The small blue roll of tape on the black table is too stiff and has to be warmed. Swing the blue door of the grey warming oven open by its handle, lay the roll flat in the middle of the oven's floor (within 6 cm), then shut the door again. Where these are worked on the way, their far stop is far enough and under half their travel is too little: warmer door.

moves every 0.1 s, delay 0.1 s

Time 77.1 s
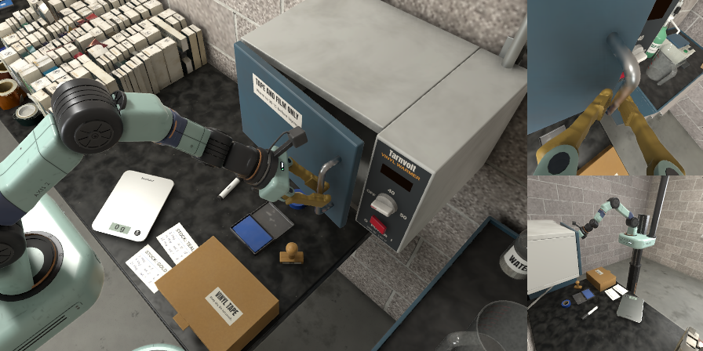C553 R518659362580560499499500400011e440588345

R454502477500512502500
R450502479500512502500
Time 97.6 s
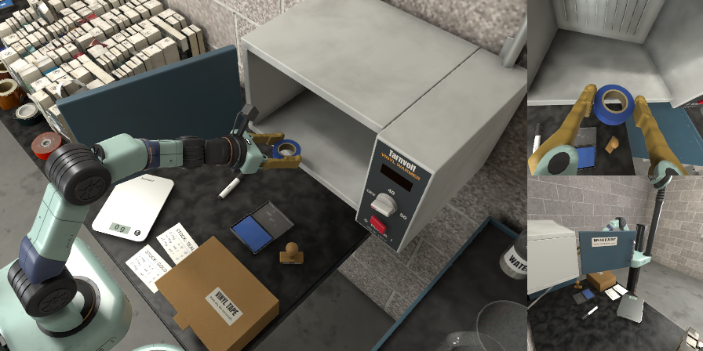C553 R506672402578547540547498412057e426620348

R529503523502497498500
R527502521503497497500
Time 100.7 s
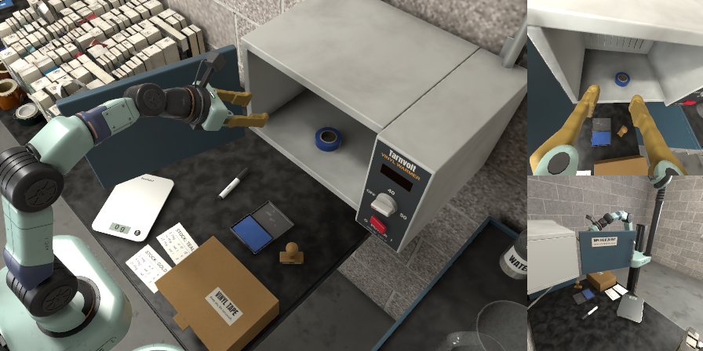C553 R486642404572554545550506413048e412610338

R463459500503502501496
R462461502503502501500
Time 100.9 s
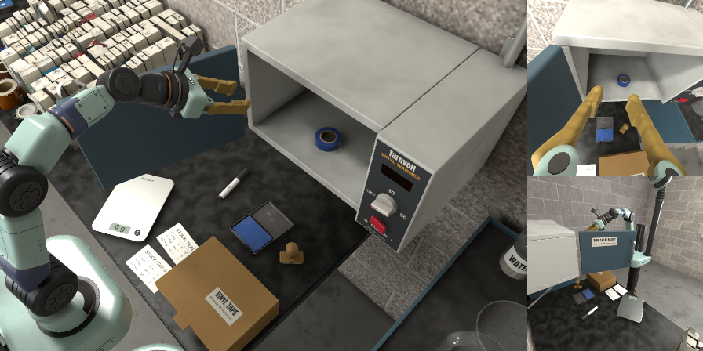C553 R479633403572553545548507413038e408609335

R460463504504501501500
R457468507504501501500
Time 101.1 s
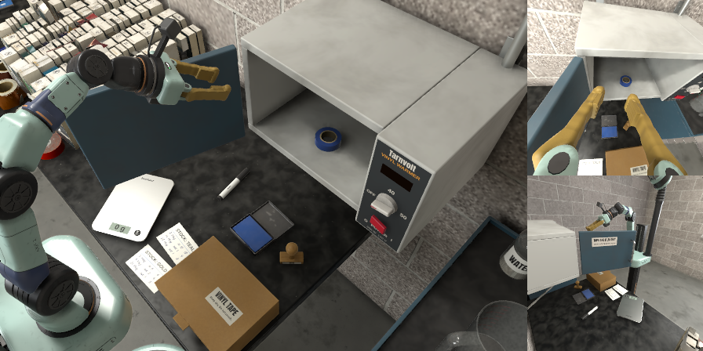C553 R471625404573552544547509412034e405608334

R453473509503500502500
R451481513503500502500
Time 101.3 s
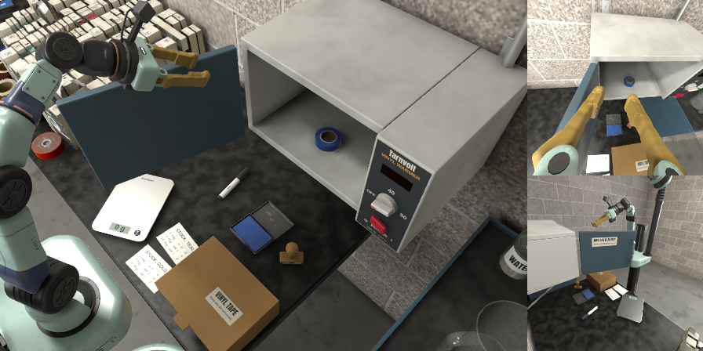C553 R462618405573551545546512412034e403608334

R449487516503500502500
R448494518503500502500
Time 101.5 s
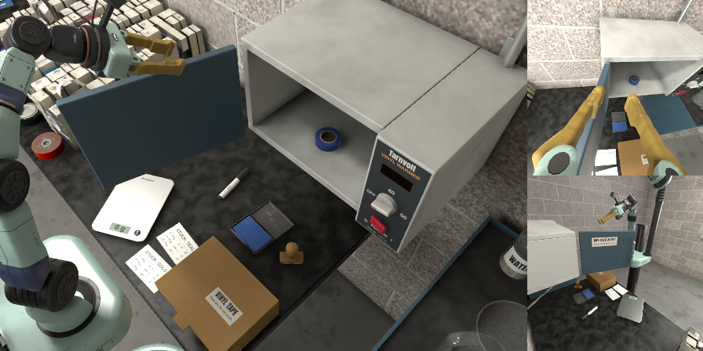C553 R452614408572551546546514412034e402609337

R448501518503500502500
R448508516502501502500
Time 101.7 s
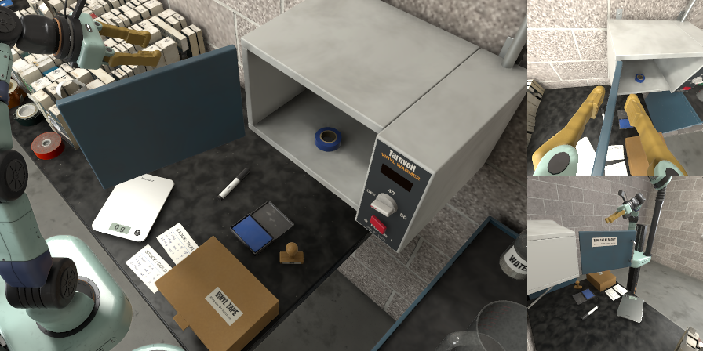C553 R441612412572551547546517413034e399610341

R448513515501501503500
R450520513501502503500
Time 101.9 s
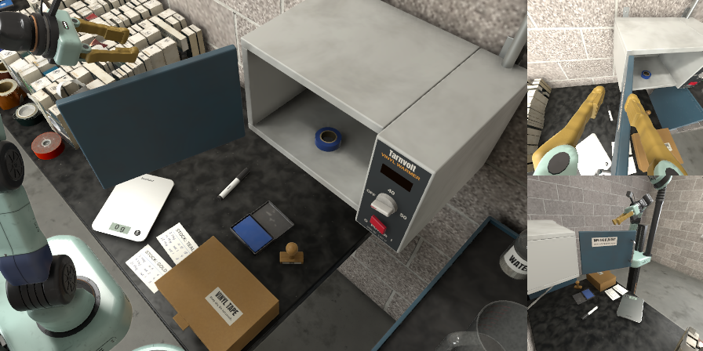C553 R431613415572551547545518412034e396612346

R452526511500502503500
R454531508499503504500
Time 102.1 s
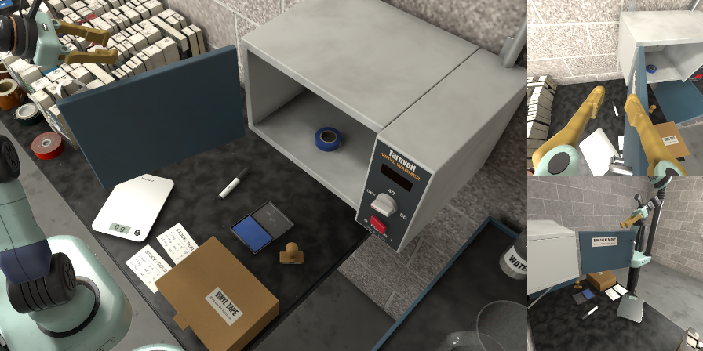C553 R420617418572552547543520412034e391615350

R456534505499504504500
R459538501499505504500
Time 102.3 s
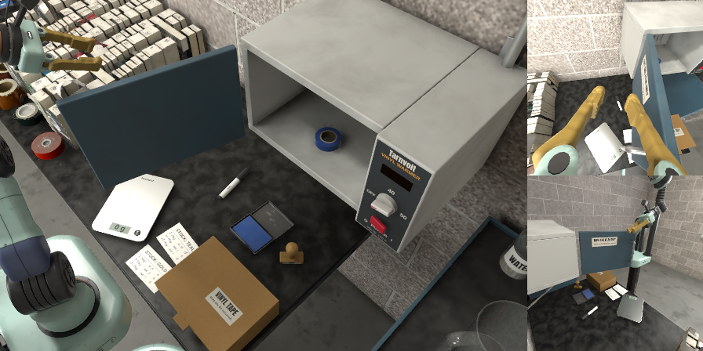C553 R411623420572553545541520411034e386618354

R462541497497506504500
R468544491496508504500
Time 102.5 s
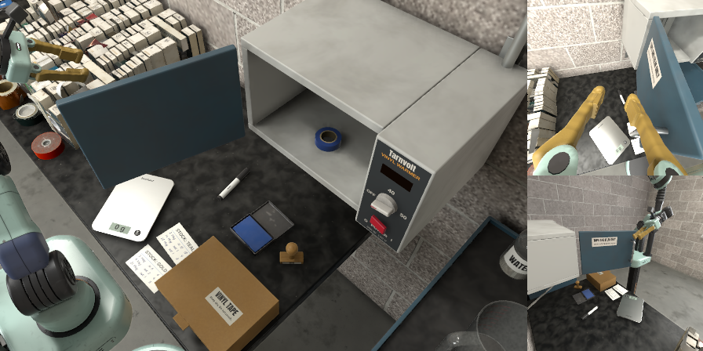C553 R402630421572555542537521409034e382622357

R474546485494510504500
R486543478492513503500
